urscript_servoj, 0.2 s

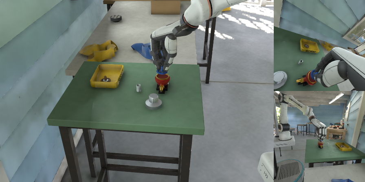R joints 56 3 114 0 27 -16, 410 -470 954, 4 -4 -100, 61 -79 6, 2, tips 21 54 177, 30 80 179, 6 75 178, -18 72 172, -39 75 155. Torso joints 416. Camera 602 472 1458, -8 -84 -54, -99 12 -4
servoj([0.9843, 0.0448, 1.9950, -0.0023, 0.4655, -0.2727])
rq_move(251)
set_thumb([0.021, 0.054, 0.177])
set_index([0.030, 0.080, 0.179])
set_middle([0.006, 0.075, 0.178])
set_ring([-0.018, 0.072, 0.172])
set_little([-0.039, 0.075, 0.155])
set_torso([0.416])

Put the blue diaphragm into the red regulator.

servoj([0.9848, 0.0475, 1.9996, -0.0002, 0.4581, -0.2724])
rq_move(254)
set_thumb([0.023, 0.057, 0.176])
set_index([0.030, 0.077, 0.177])
set_little([-0.039, 0.074, 0.155])
